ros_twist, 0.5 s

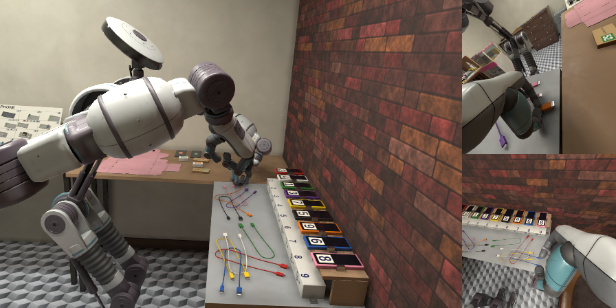R 452 -488 417, -34 50 -80, 90 -7 -42, 9, tips 24 37 133, 26 79 135, 8 54 93. L 574 433 2, -3 -2 -100, 88 47 -3, 0, tips 22 -48 134, 29 -64 135, 9 -54 89. Base. Camera 435 -1366 707, 4 96 -28, 100 -2 6

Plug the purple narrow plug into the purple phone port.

right_twist: {linear: {x: 0.000, y: 0.000, z: 0.000}, angular: {x: 0.00, y: 0.00, z: 0.00}}
right_gripper: {position: 0.009}
right_thumb: {thumb_x: 0.000, thumb_y: 0.000, thumb_z: 0.000}
right_index: {index_x: 0.000, index_y: 0.000, index_z: 0.000}
right_middle: {middle_x: 0.000, middle_y: 0.000, middle_z: 0.000}
left_twist: {linear: {x: 0.000, y: 0.000, z: 0.000}, angular: {x: 0.00, y: 0.00, z: 0.00}}
left_gripper: {position: 0.003}
left_thumb: {thumb_x: 0.000, thumb_y: 0.018, thumb_z: 0.004}
left_index: {index_x: -0.004, index_y: -0.022, index_z: 0.002}
left_middle: {middle_x: 0.000, middle_y: 0.000, middle_z: 0.005}
cmd_vel: {linear: {x: 0.000, y: 0.000}, angular: {z: 0.000}}
